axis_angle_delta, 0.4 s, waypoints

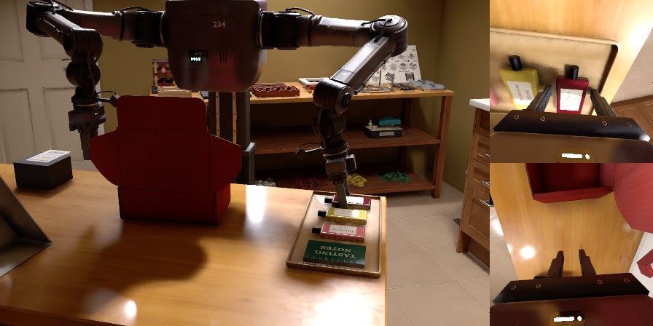R 464 -234 1050, 0 0 -100, 100 3 0, 29. L 356 425 931, 0 24 -97, -100 3 0, 76. Base. Camera 1645 437 1445, -93 -20 -31, -21 98 0

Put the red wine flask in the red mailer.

right position: 0.0 0.0 0.0
left position: -0.1 0.0 -0.3; rotation: -0.26 0.01 -0.96 0.2
base: 0.0 0.0 0.0
